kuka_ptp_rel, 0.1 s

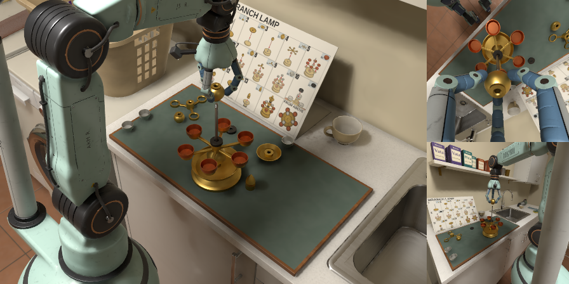R joints 1 -7 104 0 76 -20, 359 -4 306, 0 0 -100, 94 33 0, 37, tips 0 -26 145, 23 12 146, -23 13 146. Torso joints 291. Base. Camera -315 -627 1014, 53 49 -69, 68 -73 0

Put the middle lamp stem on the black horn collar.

PTP_REL {A1 0.05, A2 0.14, A3 0.65, A4 0.01, A5 -0.79, A6 -0.05}
GRIP(21.8)
